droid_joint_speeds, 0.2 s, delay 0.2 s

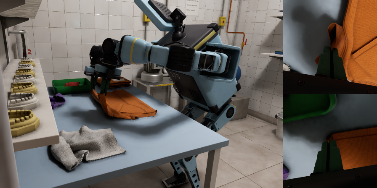R joints 110 33 -65 95 67 -101 -36, 604 -183 804, 20 -1 -98, -98 1 -20, 2. L joints 134 24 -90 84 -95 87 -30, 628 107 856, 23 0 -97, -97 1 -23, 3. Torso joints 256. Base. Camera 906 1009 1129, -45 -85 -28, -89 46 3

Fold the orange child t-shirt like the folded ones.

[-0.02, 0.15, -0.09, 0.39, -0.14, 0.08, 0.23, 1.00, 0.05, 0.21, -0.02, 0.72, -0.22, 0.00, 0.51, 0.95, 0.006, 0.000, 0.000, 0.00]
